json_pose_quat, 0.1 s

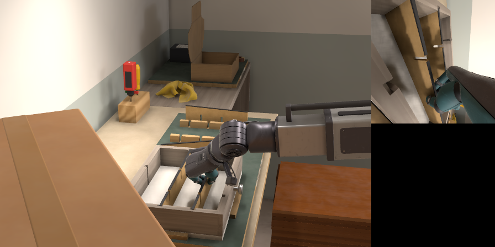R 660 -248 77, -25 -61 -75, 97 -21 -15, 1, tips 16 39 123, 21 56 121, 4 54 121, -9 31 78, -18 32 71. Base. Camera 736 1090 745, -2 -94 -35, -100 2 -1
{"arm": {"position": [0.660, -0.248, 0.077], "rotation": [0.162, 0.711, 0.607, -0.315], "gripper": 0.001, "thumb": [0.016, 0.039, 0.123], "index": [0.021, 0.056, 0.121], "middle": [0.004, 0.054, 0.121], "ring": [-0.009, 0.031, 0.078], "little": [-0.018, 0.032, 0.071]}, "base": [0.000, 0.000, 0.000]}

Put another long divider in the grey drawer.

{"arm": {"position": [0.659, -0.248, 0.077], "gripper": 0.010, "thumb": [0.014, 0.030, 0.122], "index": [0.020, 0.060, 0.122], "middle": [0.005, 0.058, 0.121]}}
